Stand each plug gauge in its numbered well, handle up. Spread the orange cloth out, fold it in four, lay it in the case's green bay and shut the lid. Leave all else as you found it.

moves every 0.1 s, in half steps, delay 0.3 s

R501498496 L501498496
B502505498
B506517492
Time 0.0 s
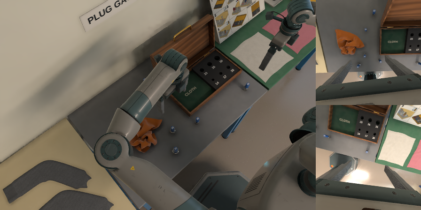C564 R618725412500600500568500574128e698681400 L509734367499600500568500573128e464676295

B512531485
B516542480
L490500493 B518547479
B517544480
B513532485
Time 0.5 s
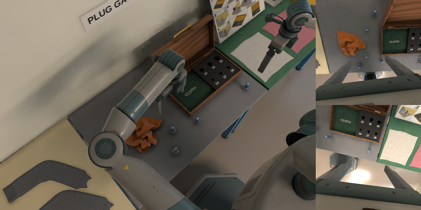C564 R615726407499600500570501571128e695682395 L505733366499600500570501571128e458676295

B506516492
hold
hold
hold
hold
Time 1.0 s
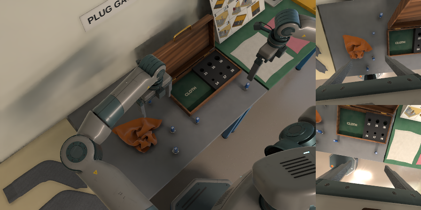C564 R605725398500600500574500568128e685680379 L493734362500600500574500568128e443676295

hold
hold
hold
hold
hold
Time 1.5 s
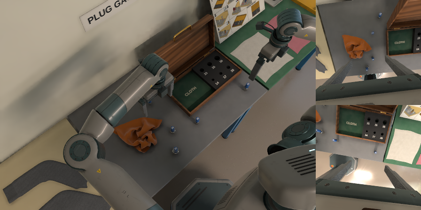C564 R605725398500600500574500568128e685681380 L493734363500600500574500568128e443676295

hold
hold
hold
hold
hold
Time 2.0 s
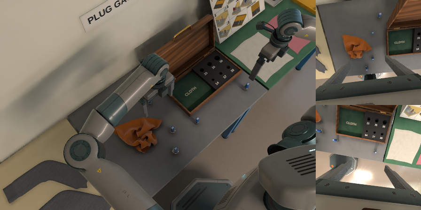C564 R606725398500600500574500568128e685681380 L494734363499600500574501568128e443676295

hold
hold
hold
hold
R500496494
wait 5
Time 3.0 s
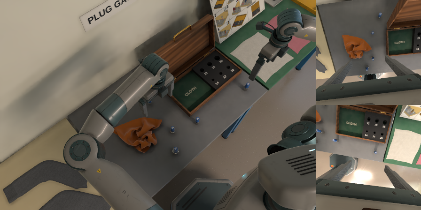C564 R605725398500600500574500568128e685681380 L494734363499600500574501568128e443676295

hold
R482506482500500500496 L482500484500498500493
R464516468500500500488 L462502467500498500481
R436530449e423608568 L435504447500496500500
R417540437500502500493e402602575 L416506433500494500487
R403546427e389578575 L404506423500494500500
R399548421501500498492e388554572 L397506419500492500488
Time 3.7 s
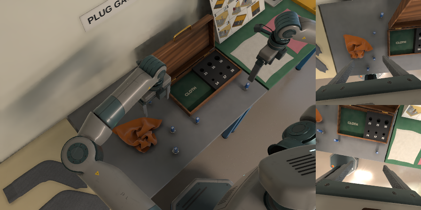C564 R602727395500600500574500568116e683686382 L491734360499600500573501568109e441676293

R397548419500500500500e386532566 L396506416
R397548419500500500492e381514562 L396506416500492500487
R397548419e374506558 L396506416500492500500
R397550419500500500493e370494555 L396506416500492500487
R395550420e360488549 L396506416498492499500
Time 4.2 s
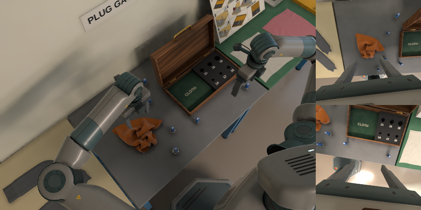C564 R581738380500600500574500567093e657702399 L469736344499600500570500572071e426678271

R395550420498502499492e357482544 L396506416498494499488
R397550419e348498533 L398506417498494499500
R400550417499502502493e341514521 L401506420500494500494
R400550417e343514513 L415506430500494500500
R400552417501500502492e342518504 L433506444500494500500
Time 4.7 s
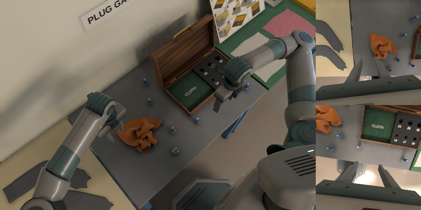C564 R560748364501600500575499566078e628700409 L448737328500600500566500575046e417681249

R399550419499500502500 L459502464
R397550420499502502492 L479500481
R397550420
R399552421499502502493
R401550420e365540455
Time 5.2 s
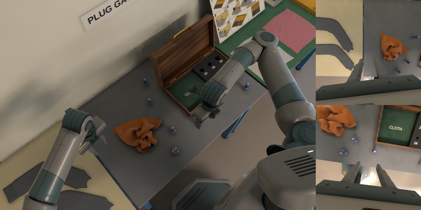C564 R542757350501600500575499566055e602703410 L436738318501600500564499577040e415682236

R404548423499500502496e375512456
R416542433e395500460
R433534446
R458520466
hold
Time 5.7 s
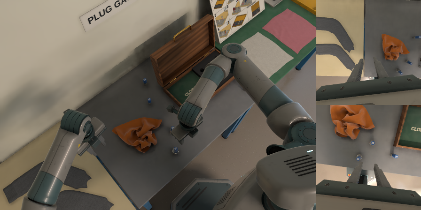C564 R522768334501600500576499565044e573711402 L435738317500600500563500577040e415682235

hold
hold
hold
hold
hold
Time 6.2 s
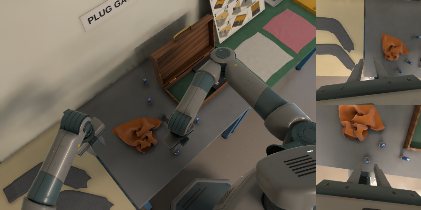C564 R514771329501600500576499565044e562711398 L435738317500600500563500577040e415682235

hold
R504500501 L504496499
L506494500
hold
R504498501 L504496499
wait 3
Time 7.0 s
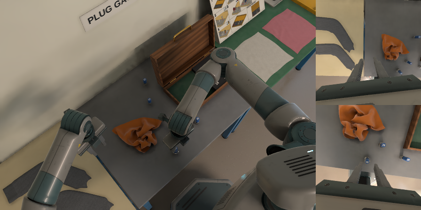C564 R514772329500600500576500565044e563711398 L435738317500600500564500577040e415682236

R499516498
R497534497
R495554494502502501500
R497562497
R499560498
R501550498499500502500
R502534499
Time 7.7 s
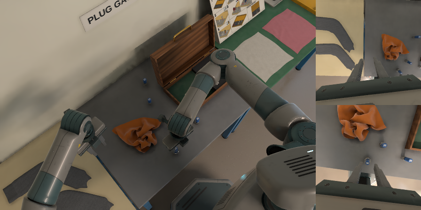C564 R514776329500600500576500565044e563714397 L435738317500600500564500577040e415682235

hold
hold
R502500501500500500465
hold
hold
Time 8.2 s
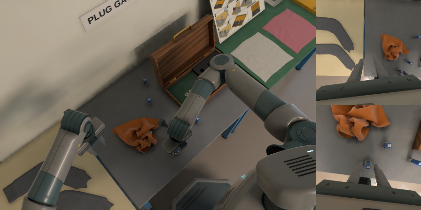C564 R513785328500600500576500565044e564720396 L435738317500600500563500577040e415682235

hold
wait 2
R502474499
R502444499
R506408506
R513386521
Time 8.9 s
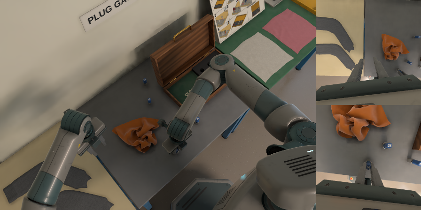C564 R513785329500600500576500565017e564720396 L435738317500600500563500577040e415682235

R530398553500504500500
R545424587500506500500
R558458612500508500500
R565480624500510500500
R567492629500510500500
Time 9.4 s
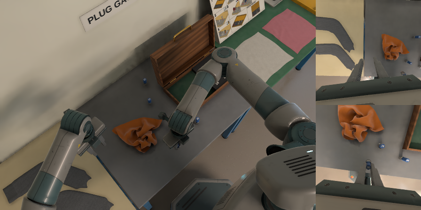C564 R515768333500600500577500564017e569707401 L435738317500600500564500577040e415682235

R567496629500510500500
R567498631500510500500
R567498631502510501500e642478514
R567498631502510501500
R567496631502510501500
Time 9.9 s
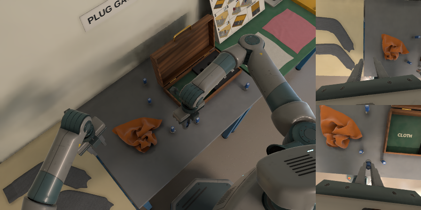C564 R526765355499600499580501560017e592704409 L436738317500600500563500577040e415682235

R567498631501510498500
R567498631502510499500
R567498629502510499500
R565496629502510501500
R565496629502510501500
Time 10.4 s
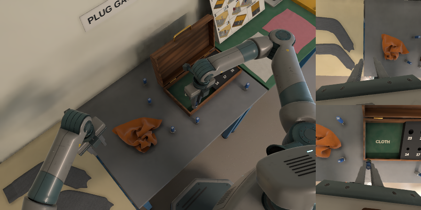C564 R539765382499600499584501554017e620701410 L436738317500600500563500577040e415682235

R565498629502510501500e565484484
R567498629502510501500
R565496631502510501500
R565496631502510501500
R565496631502510499500
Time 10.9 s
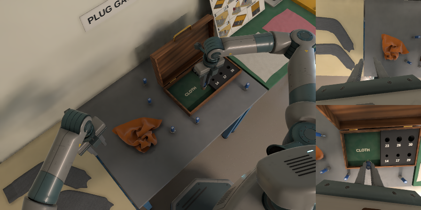C564 R552765408499600499588501548017e638698407 L436738317500600500563500577040e415682235

R565498629502510499500
R565496629502510499500
R565498629502510501500
R561502623502510501500
R552522604502508499500
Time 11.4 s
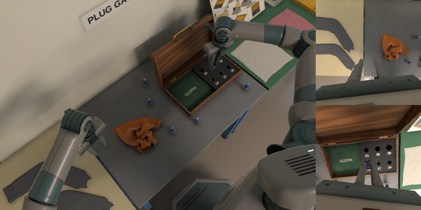C564 R566765437499600499591501541017e645696405 L436738317500600500563500577040e415682235

R539542579502506499500
R523558547502504499500
R510560522
R503544505e484512505
hold
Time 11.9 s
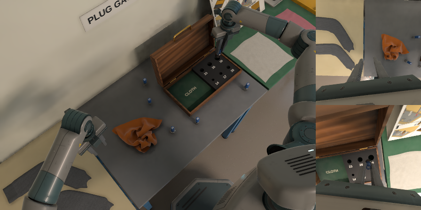C564 R576768458499600499593501536017e644698405 L436738318500600500563500577040e415682235

R499506498
hold
hold
hold
hold
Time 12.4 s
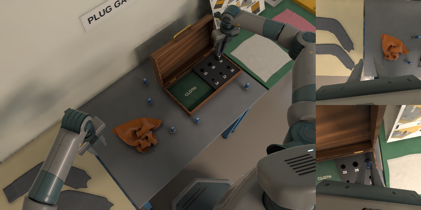C564 R578777461500600500594500535017e642700405 L436738317500600500564500577040e415682235

hold
R497494495
hold
R497494495
hold
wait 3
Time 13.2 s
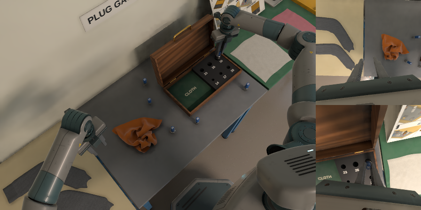C564 R577777461500600500594500535017e642700405 L436738317500600500563500577040e415682235

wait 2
R499498496
R497502495
R497506495
R499510498
R501512498
R501512498
R501512496
R501512496
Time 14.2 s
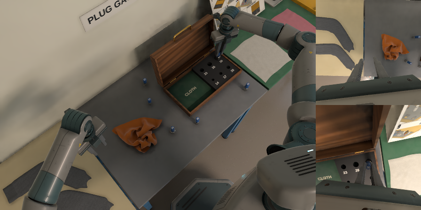C564 R577778461500600500594500535017e642700405 L436738317500600500563500577040e415682235

R501512496
R501512498
R499510498
R499510498
hold
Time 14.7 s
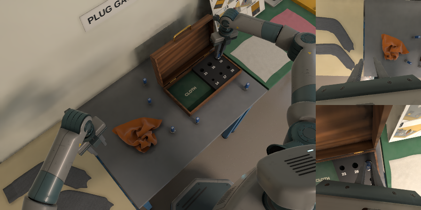C564 R577781461500600500594500535017e642701405 L436738317500600500563500577040e415682235

hold
R501500496500500500519
hold
hold
hold
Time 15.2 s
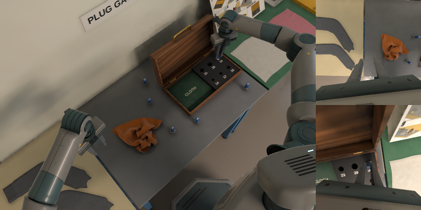C564 R577783461500600500594500535017e641702405 L436738317500600500563500577040e415682235

hold
R501482496
R501458496
R513438479
R531428453500500500503
R551440423
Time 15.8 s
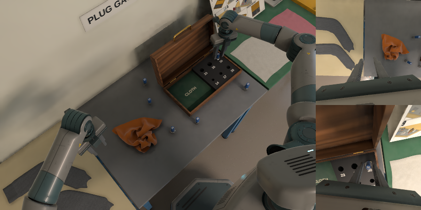C564 R577783461500600500594500535036e641702405 L436738317500600500563500577040e415682235

R568462401500500500503
R576482389
R580496382
R580500380
R580500380498500499503
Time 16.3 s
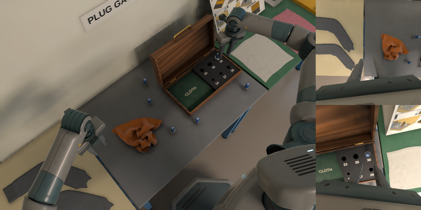C564 R585772449500600501594500535040e658697399 L436738317500600500564500577040e415682235

R580498380
R580498380
R573498391
R560500407
R541500433
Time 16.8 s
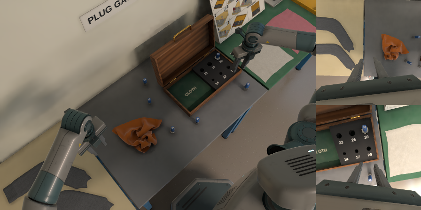C564 R599772429500600501594500535043e675693389 L436738317500600500563500577040e415682236

R522500461
hold
hold
hold
hold
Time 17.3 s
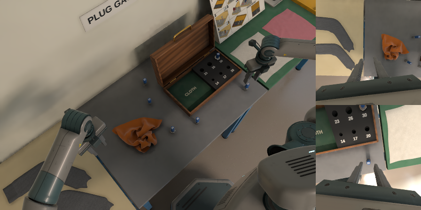C564 R611772413500600501594500535043e687688378 L436738317500600500563500577040e415682236

hold
R501500496
R500514500
R499532502498502499500
R499548504
R499556502
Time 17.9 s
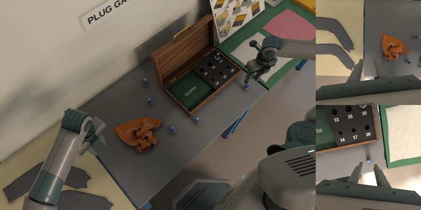C564 R611772412500600500594500535043e687688377 L436738317500600500564500577040e415682236

R500554500
R501548498
R499532498
hold
R499504498
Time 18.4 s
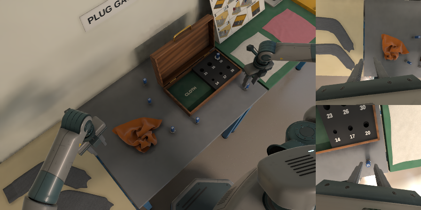C564 R611782413500600499594500535043e685689380 L436738318500600500563500577040e415682236

R501498498500500500465
hold
hold
hold
hold
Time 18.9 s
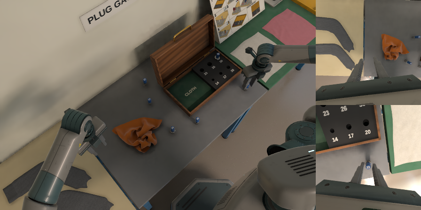C564 R611786413500600499594500535018e684690380 L436738317500600500563500577040e415682236

hold
R499472498502500499500
R496444499504498499500
R487408502
R477388508
R447398522
R417424538
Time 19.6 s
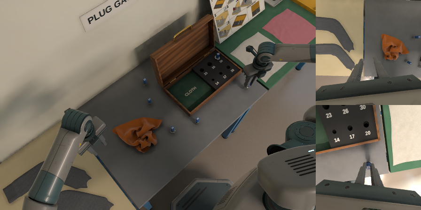C564 R610779413500600501594500535017e685689379 L436738318500600500564500577040e415682236

R391456550e406526582
R378478559e388528587
R373490560e378524584
R371494561e376522577
R371494559
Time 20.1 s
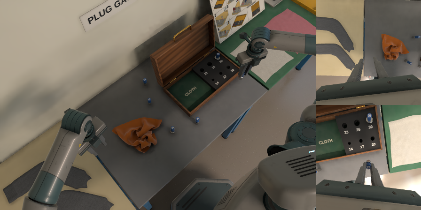C564 R595765421500600500594500535017e674692390 L436738318500600500563500577040e415682236

R371496561
R373496561
R378502559
R397522548
R422544535
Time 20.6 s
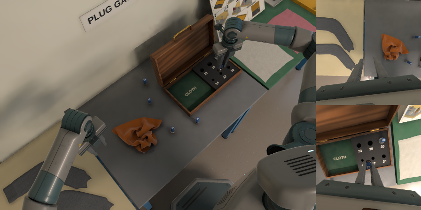C564 R571765432501600500594499535017e654696401 L436738317500600500564500577040e415682236

R454560520
R478562510
R495546503
hold
hold
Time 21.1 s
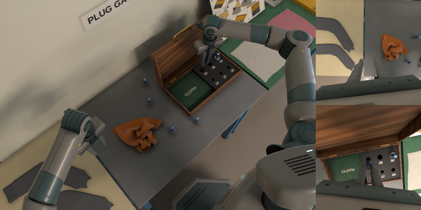C564 R554772440501600500594499535017e633700408 L436738317500600500564500577040e415682235

hold
hold
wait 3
R501498498
hold
hold
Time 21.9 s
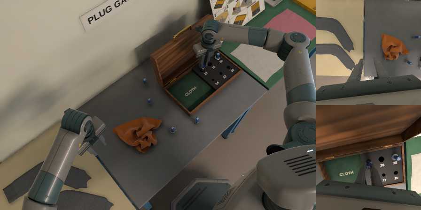C564 R554777441500600501594499535017e632702408 L436738317500600500563500577040e415682235

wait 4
R503500497
R504502495
R504508495
R501510496
R501512498
R501512498
R501512498
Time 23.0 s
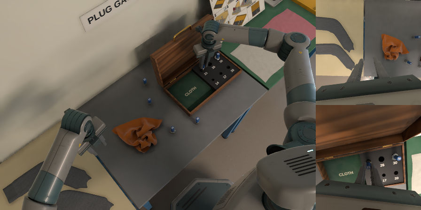C564 R554778440500600501594499535017e633703408 L436738317500600500563500577040e415682235

R501512498
R501512498
R501512498
R501512498
R501512498
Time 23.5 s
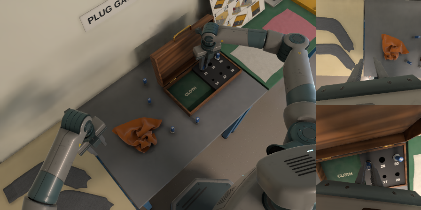C564 R554781441500600501594499535017e632704408 L436738317500600500563500577040e415682235

hold
hold
hold
R501500496500500500519
hold
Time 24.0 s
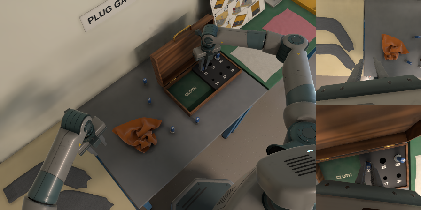C564 R554783441500600501594499535017e632705407 L436738317500600500563500577040e415682235

hold
hold
R501490498
R499468496
R498444487
R493430454
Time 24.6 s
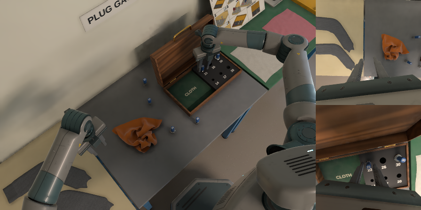C564 R554784440500600501594499535036e632705407 L436738317500600500563500577040e415682235

R487434419500500500503
R483454386
R478476366
R477490355e491500501
R477496351
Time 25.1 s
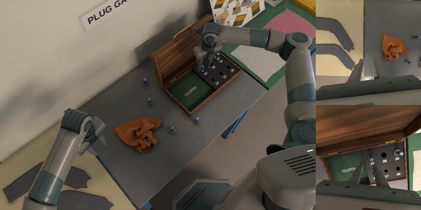C564 R552773431500600501594500535039e635702407 L436738317500600500563500577040e415682235

R477498349
R477500349498500499503
R478502347
R477502349
R477500349
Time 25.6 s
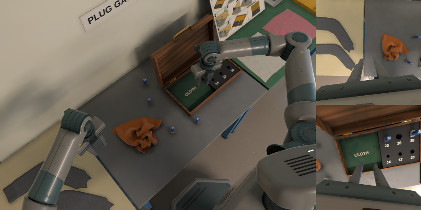C564 R548771405500600502594499535039e634702408 L436738317500600500563500577040e415682235

R477500355
R480500373498500501500e425516506
R485500399498500501503e436514504
R492498437
R498498466
